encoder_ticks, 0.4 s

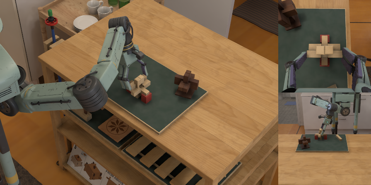R joints 66 112 -81 107 96 -103 -58, 692 -152 87, 6 -36 -93, -99 -17 0, 99. Torso joints 592. Base. Camera -163 -1250 1380, 44 56 -70, 79 -61 1
2794,3328,1124,3265,3137,873,1383,99,592,0,0,2048

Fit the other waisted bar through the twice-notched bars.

2794,3319,1115,3271,3127,879,1387,94,592,0,0,2048
